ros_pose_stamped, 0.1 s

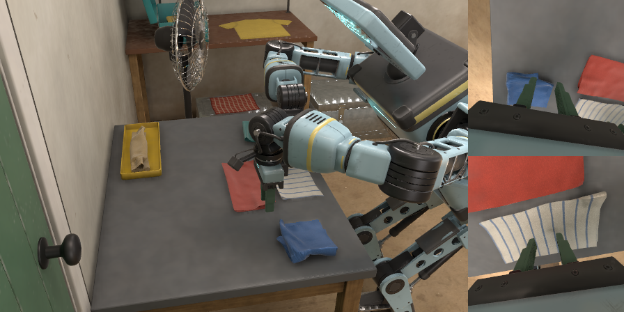R 443 -55 816, -1 0 -100, 0 -100 0, 38. L 574 212 875, 0 1 -100, 0 -100 -1, 36. Base. Camera 789 1066 1554, -13 -84 -53, -99 17 -2
right_pose: {position: {x: 0.4433, y: -0.0552, z: 0.8161}, orientation: {x: 1.000, y: 0.002, z: -0.005, w: 0.002}}
right_gripper: {position: 0.0379}
left_pose: {position: {x: 0.5736, y: 0.2123, z: 0.8747}, orientation: {x: -1.000, y: -0.001, z: -0.001, w: 0.003}}
left_gripper: {position: 0.0362}
base: {forward: 0.0000, left: 0.0000, turn_left: 0.000}

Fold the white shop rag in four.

right_pose: {position: {x: 0.4423, y: -0.0532, z: 0.7971}, orientation: {x: 1.000, y: 0.004, z: -0.003, w: 0.002}}
right_gripper: {position: 0.0386}
left_pose: {position: {x: 0.5734, y: 0.2122, z: 0.8749}, orientation: {x: -1.000, y: -0.001, z: -0.001, w: 0.003}}
base: {forward: 0.0001, left: -0.0001, turn_left: 0.000}
